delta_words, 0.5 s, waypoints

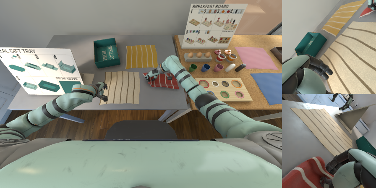R 76 592 397, -4 100 1, -100 -4 2, 10, tips 14 32 101, 17 53 103, 3 57 104. L -224 522 262, 0 100 0, 0 0 -100, 42, tips 13 -13 104, 18 -67 105, 3 -67 105. Base. Head 0 60. Camera 1403, 0 90 43, 100 0 0

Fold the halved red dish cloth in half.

R right 5 down 5 near 1 tipaway 0 open 23t498482504i500508502m500502502 L away 1t500500500i500500500m500500500 B500500500
